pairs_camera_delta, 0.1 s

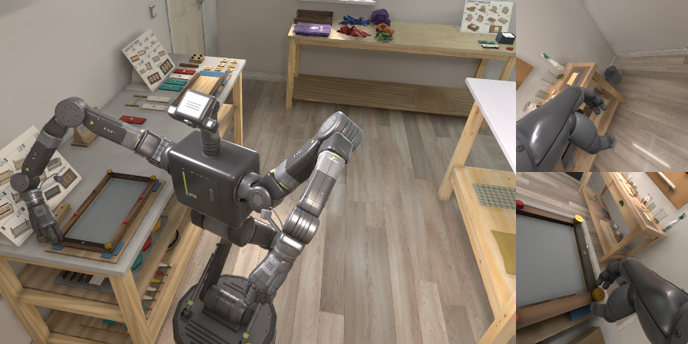R -744 232 1407, -1 79 61, 62 48 -62, 32, tips 15 23 125, 24 70 125, 6 70 125, -10 41 66, -22 39 59. L 9 314 975, -2 78 62, 75 -40 53, 46, tips 15 -16 124, 24 -77 125, 6 -77 125, -10 -40 66, -22 -39 60. Base. Camera 1119, 1 -79 -62

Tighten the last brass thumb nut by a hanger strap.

R: position x=+0 y=+0 z=+0 rotation rx=+0.2 ry=+0.1 rz=+0.3 grip=-3 thumb thumb_x=+0 thumb_y=+3 thumb_z=+0 index index_x=+0 index_y=-2 index_z=+0 middle middle_x=+0 middle_y=-2 middle_z=+0 ring ring_x=+0 ring_y=+0 ring_z=-1 little little_x=+1 little_y=+0 little_z=-1 | L: position x=+0 y=+0 z=+0 grip=+1 thumb thumb_x=+0 thumb_y=+0 thumb_z=+0 index index_x=+0 index_y=+1 index_z=+0 middle middle_x=+0 middle_y=+0 middle_z=+0 ring ring_x=+0 ring_y=+0 ring_z=+0 little little_x=+0 little_y=+0 little_z=-1 | base forward=+0 left=+0 turn_left=+0.0
